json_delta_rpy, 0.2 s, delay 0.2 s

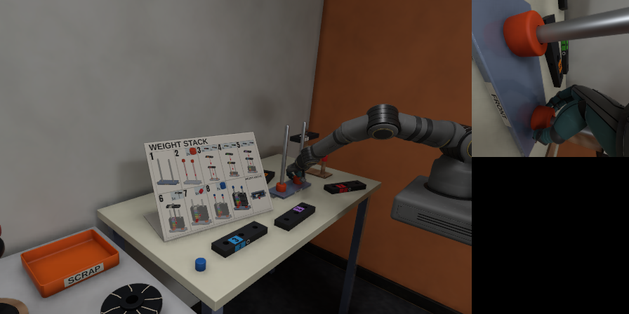R 611 10 33, 1 -63 -77, 100 1 0, 41, tips 12 10 105, 18 64 105, 3 63 106. Base. Camera -38 1146 515, 64 -71 -30, -73 -68 5

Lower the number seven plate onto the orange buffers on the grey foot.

{"arm": {"position": {"x": 0.8, "y": 9.3, "z": 34.0}, "grip": 0.86, "thumb": {"thumb_x": -0.9, "thumb_y": -2.9, "thumb_z": 0.1}, "index": {"index_x": 0.0, "index_y": 4.5, "index_z": 0.0}, "middle": {"middle_x": 0.0, "middle_y": 4.9, "middle_z": 0.0}}}
